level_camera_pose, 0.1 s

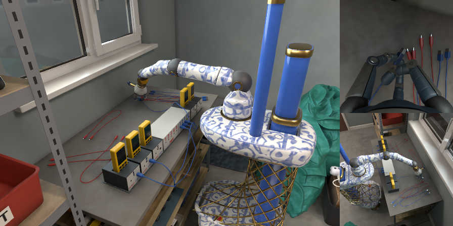R -251 705 1562, -26 87 42, 77 -8 64, 12, tips 0 -5 143, -18 -10 95, -5 16 146. Base. Camera 1501, -2 47 88, 100 4 0
R437676641474587542577492564012t500500500i500500500m500500500 B500500500

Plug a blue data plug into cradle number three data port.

R437670641474587542577492564013t500518488m510475489
